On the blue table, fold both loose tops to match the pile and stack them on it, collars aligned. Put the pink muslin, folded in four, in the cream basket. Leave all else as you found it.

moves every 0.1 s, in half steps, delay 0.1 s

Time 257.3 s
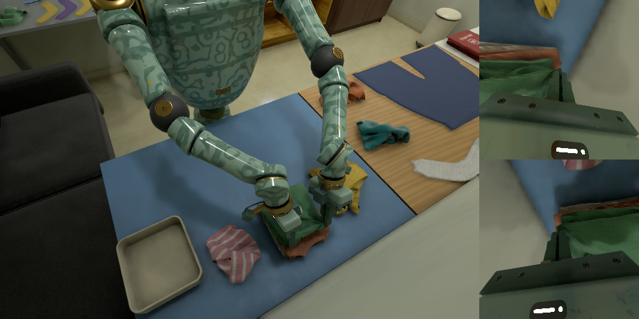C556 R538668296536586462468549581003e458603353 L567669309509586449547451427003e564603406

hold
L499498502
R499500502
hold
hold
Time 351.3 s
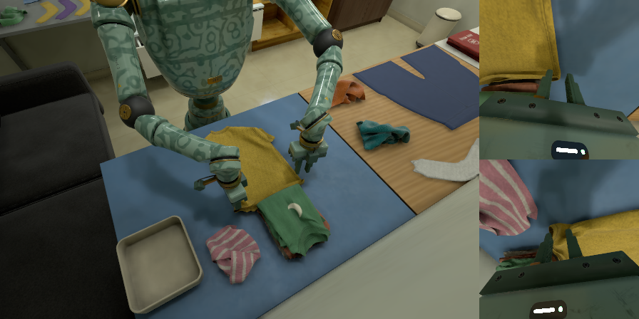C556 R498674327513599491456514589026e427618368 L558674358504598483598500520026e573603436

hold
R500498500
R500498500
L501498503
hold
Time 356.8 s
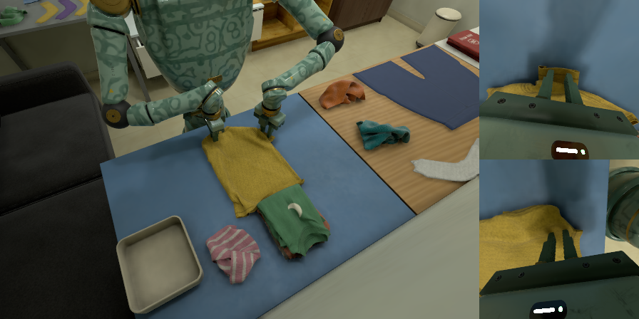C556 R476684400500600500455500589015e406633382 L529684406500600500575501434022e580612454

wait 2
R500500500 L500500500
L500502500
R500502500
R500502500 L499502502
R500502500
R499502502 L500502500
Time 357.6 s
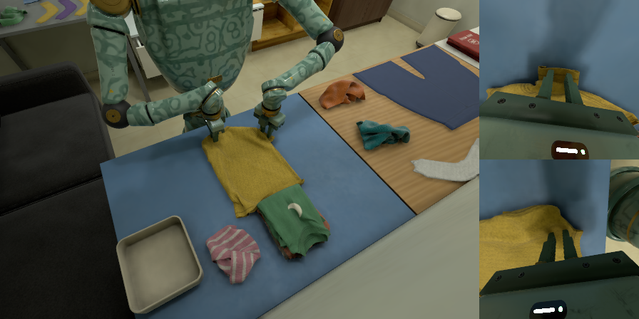C556 R476684400500600500455500589015e406633382 L529684406500600501575501434022e579612454

R499502502 L500502500
R500502504 L502502505
R500502509 L503502515
R500502512 L504502521
R499500513 L505502523
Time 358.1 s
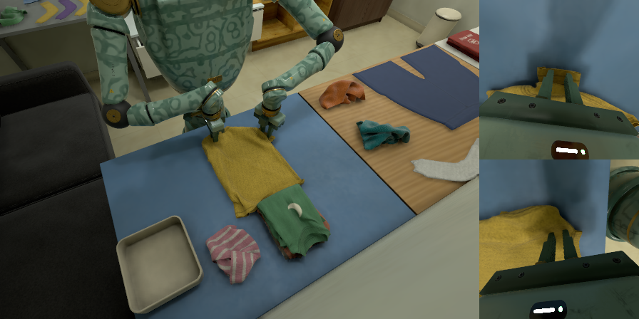C556 R476685401500600500455500589015e406634383 L530685408500600500575501434022e580612456

R499500513 L506504526
R499502513 L504504525
R499502513 L505502523
R498502515 L505502523
R498502515 L505502523
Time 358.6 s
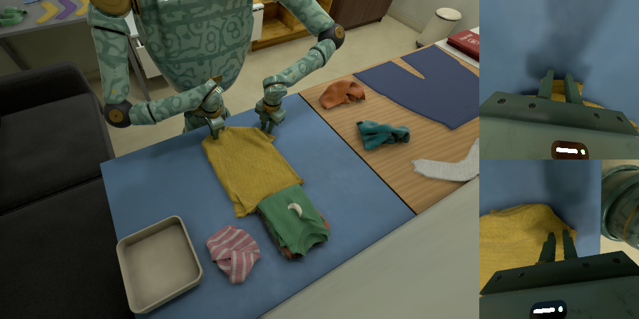C556 R476685405500600500455500589015e406635384 L531686414500600500575500434022e583612461

R499502513 L505502523
R499502513 L504504525
R499502513 L504504525
R499502513 L507502524
R501502514 L507502524
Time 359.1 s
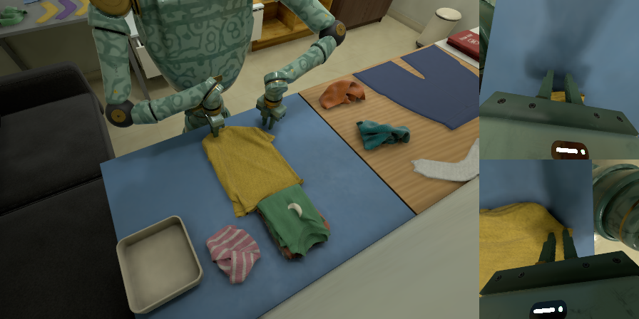C556 R476686408500600500455500589015e407636385 L533687420500600500575500434022e584612466

R501500514 L505502523
R498502515 L505502523
R498502515 L506504526
R498500515 L506502526
R500502512 L506502522
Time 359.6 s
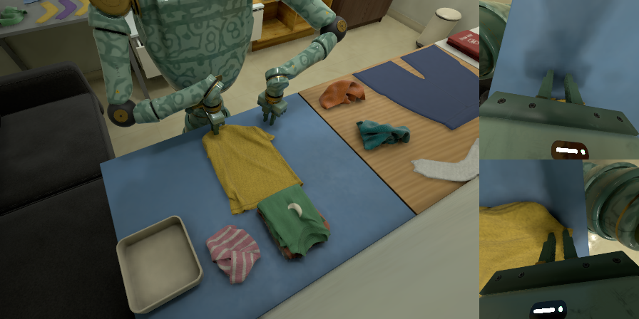C556 R476686412500600500455500589015e408637387 L534687426500600500575500434022e586611472

L502502513
hold
hold
hold
L500494500500496500500
L500488500500490500503
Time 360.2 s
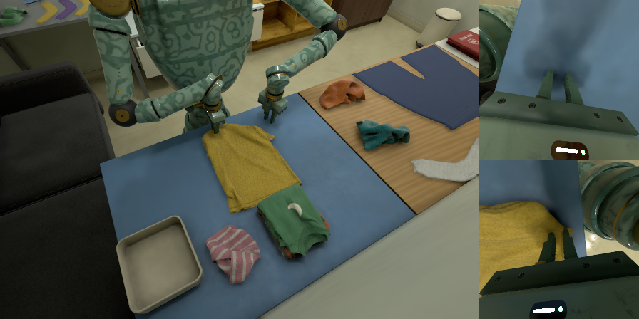C556 R476686413500600500455500589015e408637387 L535687428500600500575500434022e587610473

L499474497500484500500
L496462495502478501500
L496462491502470501500
L496468491500466500500
L496476491500466500500
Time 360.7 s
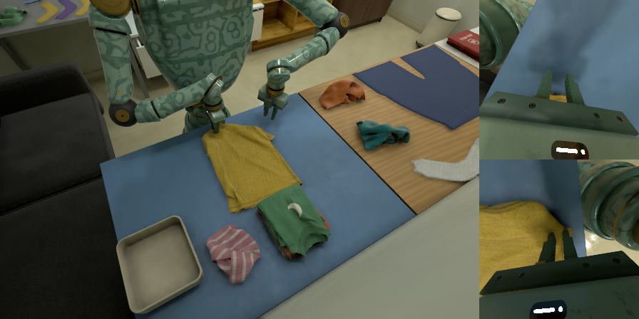C556 R476686413500600500455500589015e408637387 L534679427500600500587500451025e588608471

L494478490500466500503
L492480489502466501500
L492484489502466501500
L492486489500466500500
L492486489501466498500
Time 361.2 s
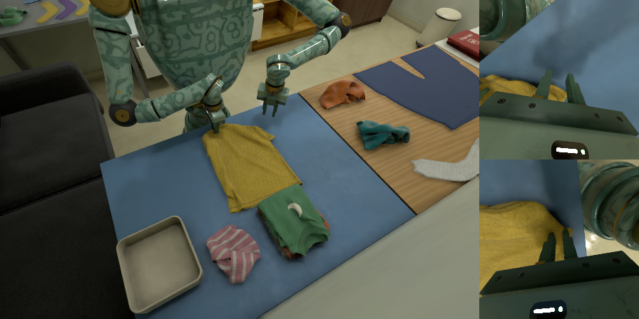C556 R476686413500600500455500589015e408637387 L532674424499600500598501480028e588607468

L492488489500466500500
L493492487500466500500
L492494489500466500500
L492494489500466500500
L493496487500466500500
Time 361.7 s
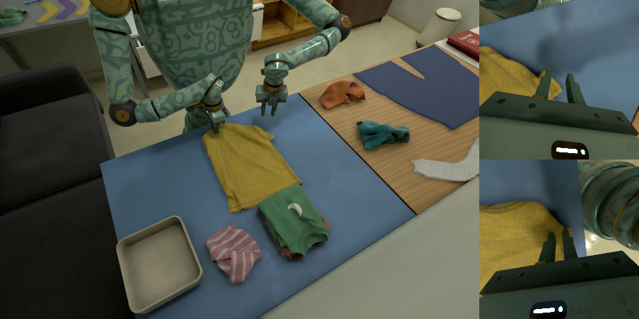C556 R476686413500600500455500589015e408637387 L530672421500600500599500512028e586607464

L493498487500464500500
L493500487502466501500
L492500489502466501500
L492500489500466500500
L495502488500466500500
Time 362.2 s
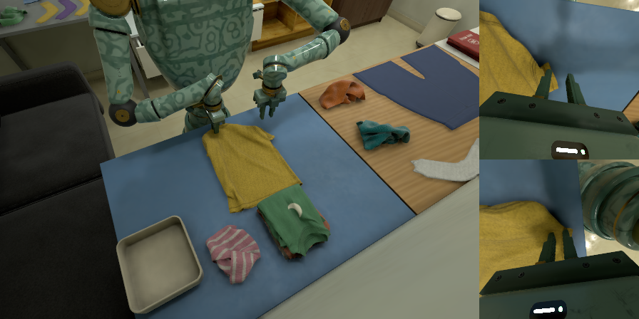C556 R476686413500600500455500589015e408637387 L529671417499600500590500543028e585608461

L495504488500466500500
L495504488500466500500
L494504490500470500500
L494504490500474500500
L497504494500480500500
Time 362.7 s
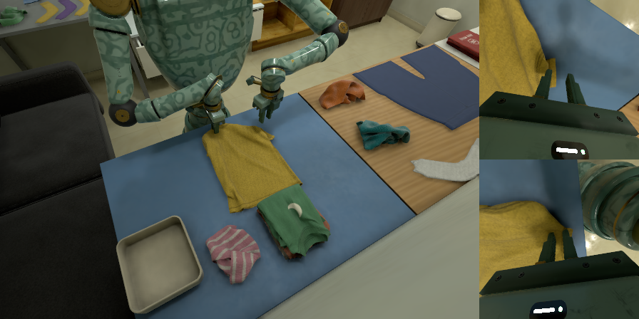C556 R476686413500600500455500589015e408637387 L527672414500600500573500568028e583609458

L497502496500488500500
hold
L498500499
L500500500
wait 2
L500502500499498502500
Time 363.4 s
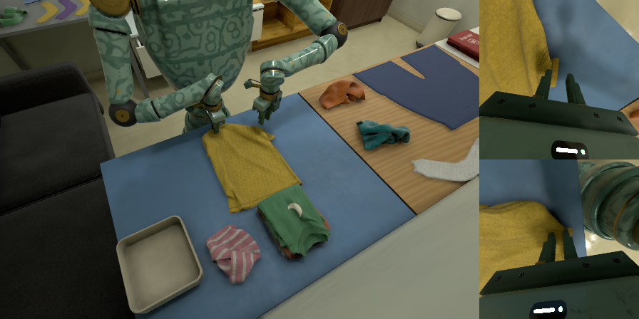C556 R476686413500600500455500589015e408637387 L527673413500600500568500573028e583610458

L501508498497496501497
L502516497496494503500
L500524496495492504495
L498530495493490505500
L499532493492488507500
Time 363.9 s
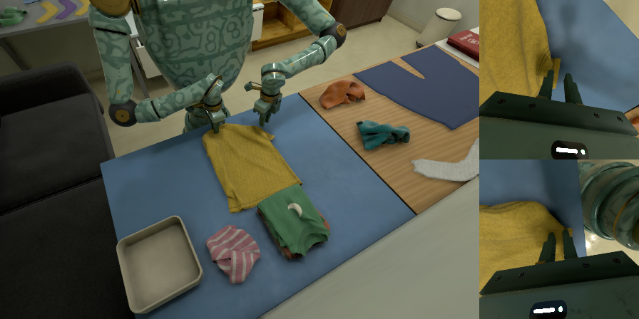C556 R476686413500600500455500589015e408637387 L527677413497600497564504577021e582613461

L498528492494492506500
L497524494496496503500
L494518494
L495512497
hold
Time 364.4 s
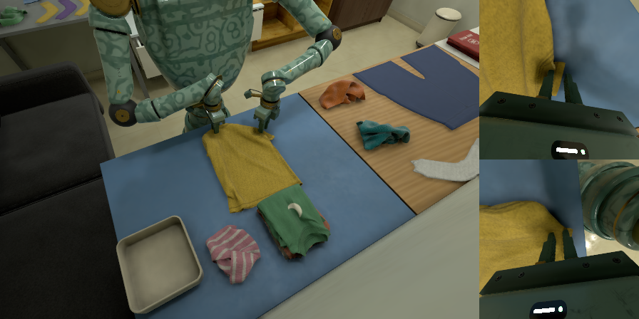C556 R476686413500600500455500589015e408637387 L526684411495600493560509580021e581616463

hold
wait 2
L500500500
L500502500
L498504499
L498504499
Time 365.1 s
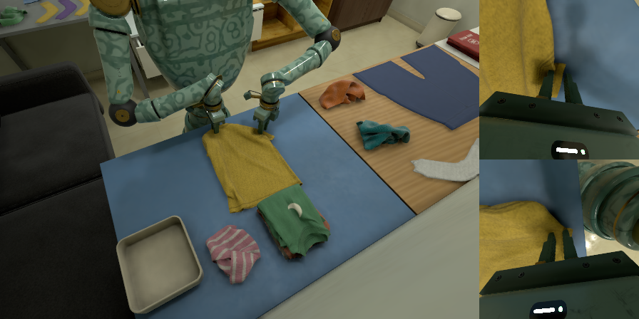C556 R476686413500600500455500589015e408637387 L526685411495600493560509580021e580616463

L500506500
L500506500
L500504500
L500504500
L500504500500500500496
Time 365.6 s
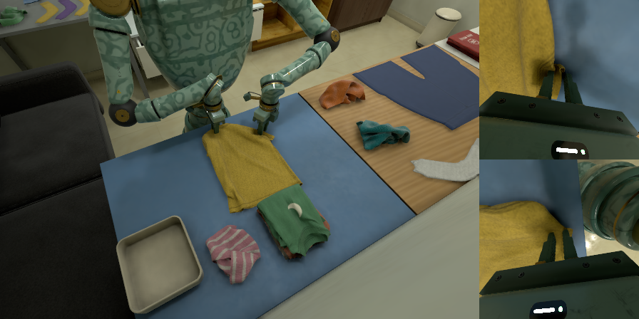C556 R476686413500600500455500589015e408637387 L526686410495600493560509579021e580617463

hold
L500504500500500500493
hold
L501504503501500498500
hold
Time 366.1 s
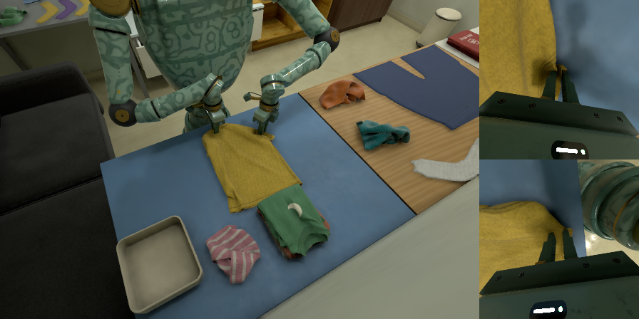C556 R476686413500600500455500589015e408637387 L526686410494600493560509579013e580617463

L501504503501500498496
hold
hold
hold
L502504501500500500495
hold
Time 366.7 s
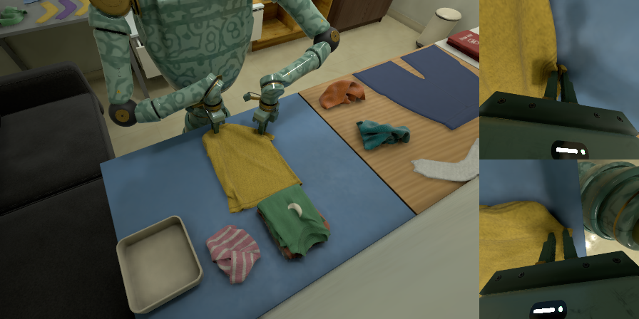C556 R476686413500600500455500589015e408637387 L526686410495600492560509579002e580617463

hold
hold
hold
L501506503
hold
hold
L502504501
hold
hold
L501506503
hold
hold
L501504503
hold
hold
L502506501
hold
hold
L501504503
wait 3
L502506501
hold
hold
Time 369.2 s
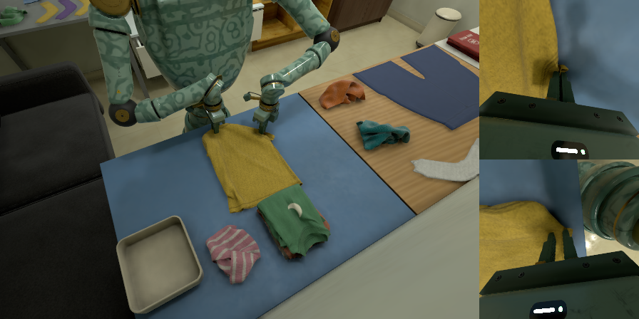C556 R476686413500600500455500589015e408637387 L526686410494600492560510579002e580617463

hold
L501504503
hold
hold
hold
hold
L502506501
hold
hold
L501504503
hold
hold
hold
L502506501
hold
L501504503
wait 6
L502506501
hold
hold
L501504503
hold
hold
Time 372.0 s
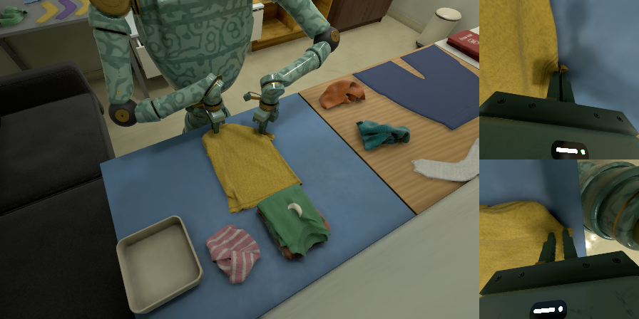C556 R476686413500600500455500589015e408637387 L526686410494600492560510579002e580617463

L501498503500500500500
L503496506
L506490510499502502500
L507484516496506503500
L509482521493506505500
L511488525491506509500
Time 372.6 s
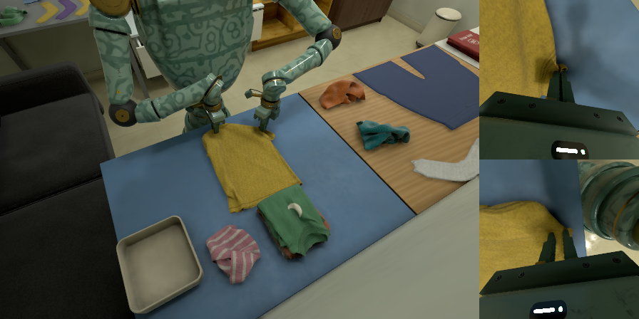C556 R476686413500600500455500589015e408637387 L527683413493599490562512577002e583615468

L512492527490506510500
L516494529490506510500
L517494532490506510500
L517496532490506510500
L515498531490506510500
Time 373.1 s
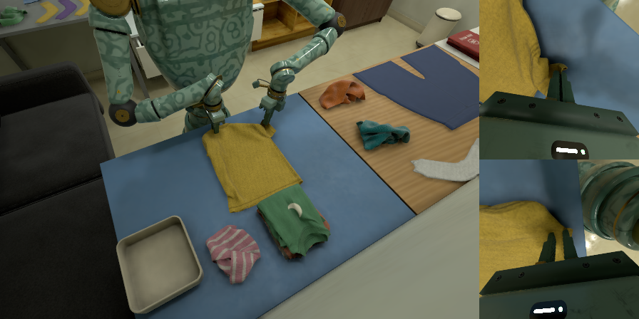C556 R476686413500600500455500589015e408637387 L531681421483597482565525572002e588609483

L515498531490506510500
L515500531490506510500
L515502531491506509500
L514504528491506509500
L511504525493506508500
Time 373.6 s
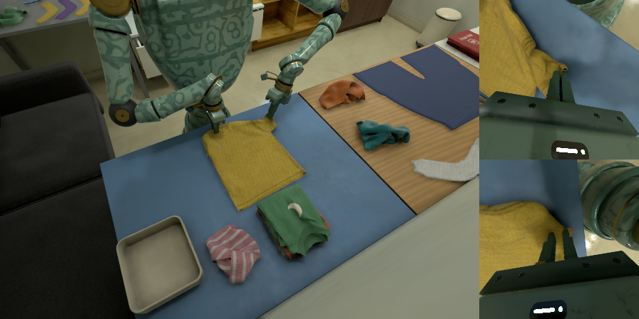C556 R476686413500600500455500589015e408637387 L535681429474593474566536566002e591602496

L508504518494504506500
L503502511
L502502505499502502500
hold
hold
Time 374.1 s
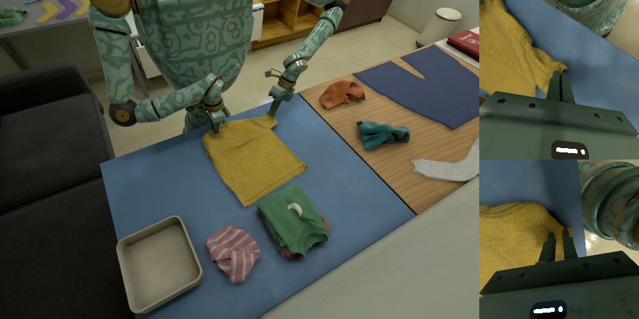C556 R476686413500600500455500589015e408637387 L537682432469591472567541562002e591599499

L500498500
hold
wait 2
R500488500500502500500
R501476498500506500503
R504462493500512500500
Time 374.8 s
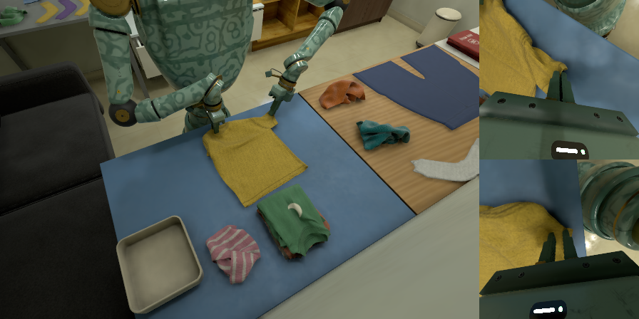C556 R476684413500600500456500590015e409637386 L537682432469591472567541562002e591599499

R508454490500518500500
R518456485499524497500
R525468480500530496503
R533476473500534496500
R541480468500536496500
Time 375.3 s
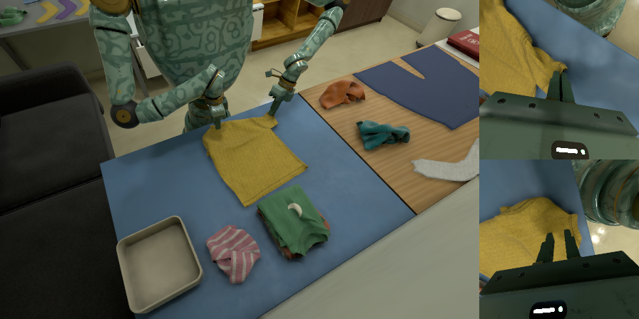C556 R480675409502600500476500597021e414633382 L537682432469591472567541562002e591599499

R544482465500534496500e530496496
R549484461499534493503
R552488460499534493500
R554490457500536496500
R553492454500536496500
